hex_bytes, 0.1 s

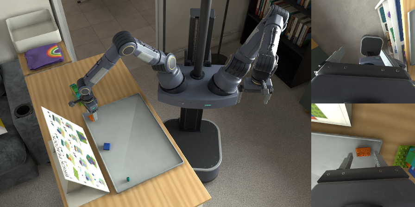R -370 1310 1085, 0 100 0, -62 0 79, 64. L 426 1038 936, 0 100 0, -100 0 7, 110. Base. Camera 1348, -1 75 66, 100 1 0

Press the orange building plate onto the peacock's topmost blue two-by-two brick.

8058078478008008006A0800800800800800800000800800800
